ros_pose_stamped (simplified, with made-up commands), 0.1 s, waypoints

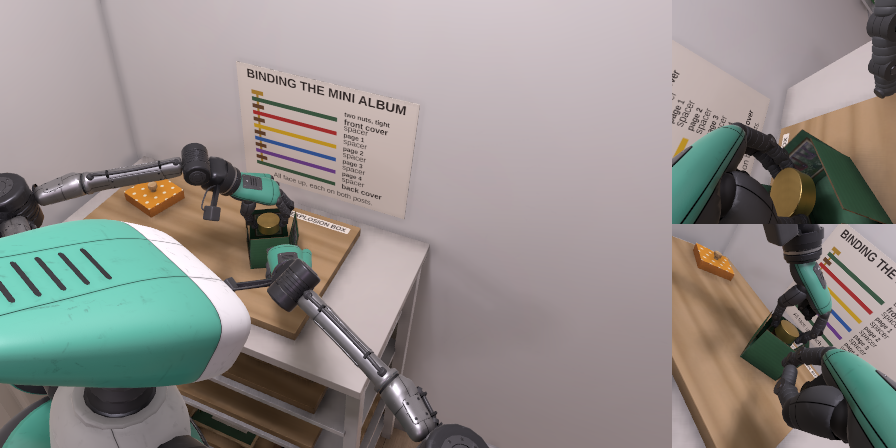R 426 178 122, 13 21 -97, 52 82 25, 0, tips 32 78 94, 29 110 122, 6 40 64, -10 38 59, -22 38 54. L 520 346 115, 22 12 -97, -84 53 -13, 41, tips 15 -15 124, 23 -71 125, 7 -71 125, -10 -43 56, -22 -42 51. Base. Camera 15 -431 925, 50 56 -66, 76 -65 2
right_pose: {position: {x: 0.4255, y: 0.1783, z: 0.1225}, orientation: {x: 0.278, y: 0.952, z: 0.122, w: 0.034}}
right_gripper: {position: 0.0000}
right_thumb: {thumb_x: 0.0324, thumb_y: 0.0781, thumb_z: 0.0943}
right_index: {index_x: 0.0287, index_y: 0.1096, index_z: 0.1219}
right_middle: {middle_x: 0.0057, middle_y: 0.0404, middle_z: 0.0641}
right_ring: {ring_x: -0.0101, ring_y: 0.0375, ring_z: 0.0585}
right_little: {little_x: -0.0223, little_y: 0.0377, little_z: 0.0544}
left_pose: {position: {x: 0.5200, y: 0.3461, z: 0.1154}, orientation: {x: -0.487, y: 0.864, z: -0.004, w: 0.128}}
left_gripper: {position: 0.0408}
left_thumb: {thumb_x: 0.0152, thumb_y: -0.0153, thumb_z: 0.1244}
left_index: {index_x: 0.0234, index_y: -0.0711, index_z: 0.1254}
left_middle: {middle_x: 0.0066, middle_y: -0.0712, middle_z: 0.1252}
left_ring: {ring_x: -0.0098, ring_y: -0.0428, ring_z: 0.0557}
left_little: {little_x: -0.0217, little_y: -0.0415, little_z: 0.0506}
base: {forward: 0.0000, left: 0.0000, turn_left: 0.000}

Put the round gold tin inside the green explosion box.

right_pose: {position: {x: 0.4255, y: 0.1781, z: 0.1227}, orientation: {x: 0.278, y: 0.952, z: 0.126, w: 0.033}}
right_thumb: {thumb_x: 0.0323, thumb_y: 0.0782, thumb_z: 0.0941}
right_middle: {middle_x: 0.0057, middle_y: 0.0404, middle_z: 0.0640}
right_ring: {ring_x: -0.0101, ring_y: 0.0376, ring_z: 0.0585}
right_little: {little_x: -0.0221, little_y: 0.0377, little_z: 0.0543}
left_pose: {position: {x: 0.5196, y: 0.3452, z: 0.0599}, orientation: {x: -0.486, y: 0.864, z: -0.004, w: 0.128}}
left_gripper: {position: 0.0262}
left_thumb: {thumb_x: 0.0162, thumb_y: -0.0327, thumb_z: 0.1214}
left_index: {index_x: 0.0222, index_y: -0.0631, index_z: 0.1236}
left_middle: {middle_x: 0.0066, middle_y: -0.0632, middle_z: 0.1226}
left_ring: {ring_x: -0.0099, ring_y: -0.0430, ring_z: 0.0555}
left_little: {little_x: -0.0211, little_y: -0.0408, little_z: 0.0511}
